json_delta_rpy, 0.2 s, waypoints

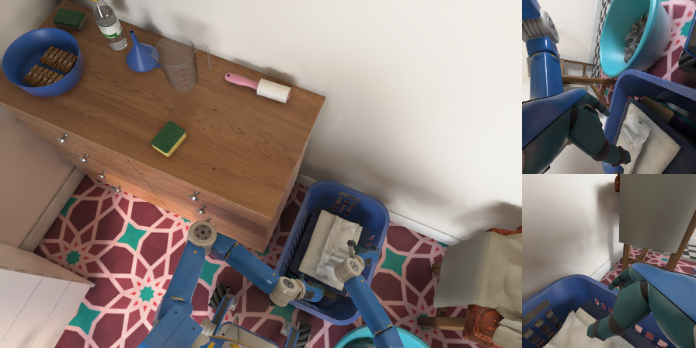R 661 -271 365, 61 23 -76, 24 -97 -10, 49, tips 15 3 125, 15 91 125, 6 44 75. L 432 -130 411, 57 2 -82, 8 99 8, 49, tips 15 -3 125, 15 -91 126, 7 -44 74. Base. Camera 244 28 1791, 34 13 -93, 41 -91 2

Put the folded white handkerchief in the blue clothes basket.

{"right": {"position": {"x": -25.3, "y": -13.0, "z": 35.0}, "rotation": {"roll": -1.4, "pitch": -0.4, "yaw": 1.0}, "grip": 0.57, "thumb": {"thumb_x": 0.1, "thumb_y": -4.1, "thumb_z": -0.3}, "index": {"index_x": 0.1, "index_y": 3.6, "index_z": -0.2}, "middle": {"middle_x": 0.0, "middle_y": -0.4, "middle_z": -0.5}}, "left": {"position": {"x": -6.7, "y": 23.9, "z": 28.3}, "rotation": {"roll": -1.3, "pitch": -1.0, "yaw": 2.3}, "grip": 0.57, "thumb": {"thumb_x": 0.1, "thumb_y": 4.5, "thumb_z": -0.3}, "index": {"index_x": 0.1, "index_y": -3.5, "index_z": -0.2}, "middle": {"middle_x": 0.0, "middle_y": 0.1, "middle_z": 0.0}}, "base": {"forward": 0.0, "left": -0.2, "turn_left": 0.0}}
